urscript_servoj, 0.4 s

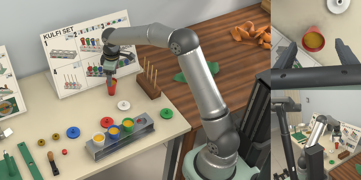R joints 79 34 9 87 -6 60 -29, 208 -543 109, 0 1 -100, 64 77 0, 72. Torso joints 457. Base. Camera 759 550 1299, -37 -59 -72, -87 49 4
servoj([1.3762, 0.5868, 0.1522, 1.5242, -0.0979, 1.0453, -0.5015])
rq_move(87)
set_torso([0.457])
set_base([0.000, 0.000, 0.0000])

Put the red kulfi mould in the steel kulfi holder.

servoj([1.3775, 0.6022, 0.1488, 1.5128, -0.0998, 1.0350, -0.5051])
